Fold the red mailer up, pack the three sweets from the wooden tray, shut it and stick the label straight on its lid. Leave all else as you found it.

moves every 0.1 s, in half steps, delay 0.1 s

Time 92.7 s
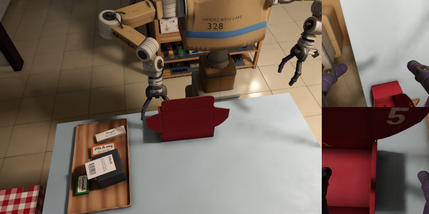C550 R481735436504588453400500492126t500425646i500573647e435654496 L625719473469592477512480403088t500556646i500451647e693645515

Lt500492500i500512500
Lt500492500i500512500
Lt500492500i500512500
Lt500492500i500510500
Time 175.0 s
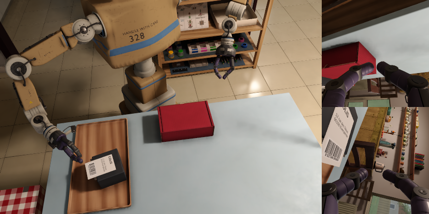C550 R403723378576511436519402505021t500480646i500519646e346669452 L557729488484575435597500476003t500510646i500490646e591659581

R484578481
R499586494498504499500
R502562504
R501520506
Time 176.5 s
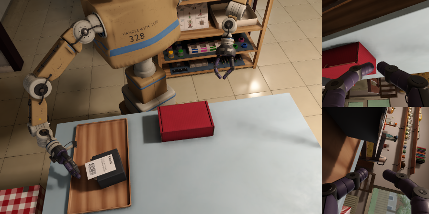C550 R399741373572509431519402507021t500480646i500519646e357691448 L557729488484575435597500476003t500510646i500490646e591660581

R521500512t500502499i500498499e493492503
R542504519t500506498i500493498e492488502
R544504521499500502500t500502500i500499500
R533500515t500504499i500495499
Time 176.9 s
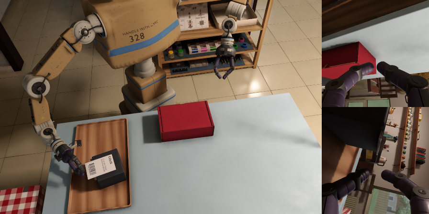C550 R405742375572509431519402507014t500484645i500515645e356689448 L557729488484575435597500476003t500510646i500490646e591660581

R518498510t500499500i500500501
Rt500504499i500493498
Rt500500501i500499500
Rt500504499i500495498
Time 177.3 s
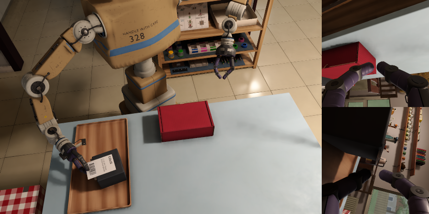C550 R408743376572510431520402507009t500486645i500512645e356688448 L557729488484575435597500476003t500510646i500490646e591660581

Rt500502501i500499502
Rt500503501
Rt500502501i500499502
Rt500504500i500496500
Rt500504500i500495500
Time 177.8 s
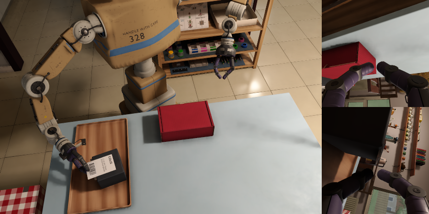C550 R408743376572510431520402507004t500489646i500510647e356688448 L557729488484575435597500476003t500510646i500490646e591660581

Rt500504500i500495500
Rt500501500i500498499
Rt500504498i500492496
Rt500508496i500487493
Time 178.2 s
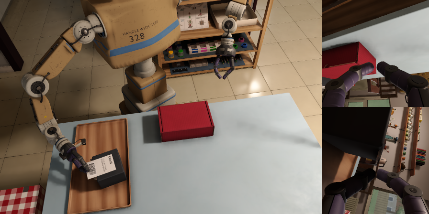C550 R408743376572510431520402507000t500492646i500507647e356688448 L557729488484575435597500476003t500510646i500490646e591660581

Rt500510495i500485492
Rt500510495i500485493
hold
hold
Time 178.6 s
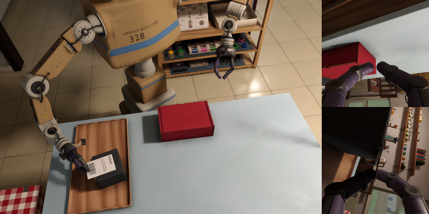C550 R408743376572509431520402507000t500493645i500506646e356688448 L557729488484575435597500476003t500510646i500490646e591660581

R498494503 L495498494500504500500
R496490502 L489498485500510500500
R494486501 L486496478500512500500
R491480499 L486496478500510500500
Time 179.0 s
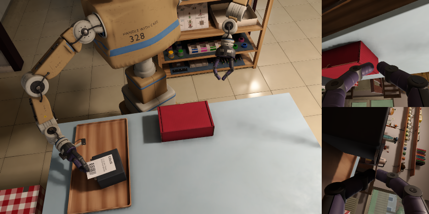C550 R408742376572510431520402507000t500493645i500506646e356688448 L556729485481575436596500472003t500510646i500490646e591659579

R485472497 L485498480500510500500
R484464499 L485498480498512499500
R483450496 L487498479498512499500
R485438497 L487498479499512502500
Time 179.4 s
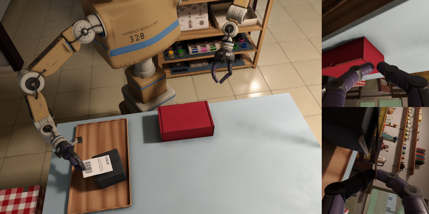C550 R405736375572510431520402507000t500494645i500506646e353683448 L552729480476575438593500464003t500510646i500490646e591659573

R503442507498492499500 L486496481499510502500
R528452519497482501500 L486496481500510500500
R560470533497474501500 L487498479500512500500
R582488546497468501500 L487498479500512500500
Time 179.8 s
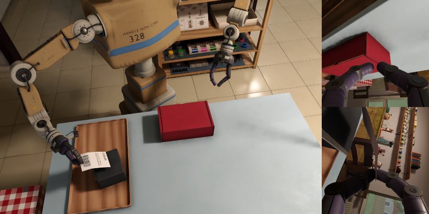C550 R408726377577509437520402510000t500494645i500506646e348674450 L549729476471575440590500457003t500510646i500490646e591659567

R591494550496466502500 L489498480500510500500
R593496552496466502500 L486496481500510500500
R596496551496466502500 L486496481498512499500
R596498551498466503500 L487498479498510499500
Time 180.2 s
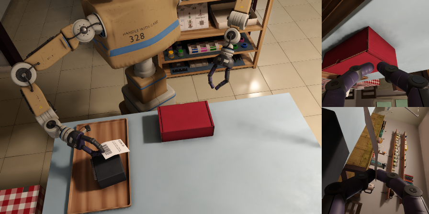C550 R428725388590509457517403517000t500494645i500506646e350674449 L546729471466575443586500449003t500510646i500490646e590659561

R593496552498466503500 L486498481499510502500
R595496553496466502500 L486498481499510502500e491492470
R594496550496466502500 L486496481500512500500e491490467
R594496550498466503500 L487496479500512500500
